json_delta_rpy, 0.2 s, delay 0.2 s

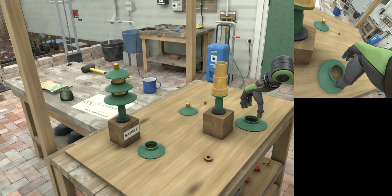R 537 -514 80, 0 0 -100, 25 -97 0, 75, tips 15 2 124, 21 92 125, 4 92 125, -13 93 122. Base. Camera 947 356 546, 0 -92 -40, -100 3 -7

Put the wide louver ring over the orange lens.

{"arm": {"position": {"x": -0.3, "y": 0.7, "z": -14.6}, "rotation": {"roll": 0.0, "pitch": -0.1, "yaw": 0.7}, "grip": 0.72, "thumb": {"thumb_x": -0.2, "thumb_y": 4.1, "thumb_z": 0.5}, "index": {"index_x": 0.0, "index_y": -2.8, "index_z": 0.5}, "middle": {"middle_x": 0.0, "middle_y": -1.5, "middle_z": 0.0}, "ring": {"ring_x": 0.0, "ring_y": -2.9, "ring_z": 0.0}}}
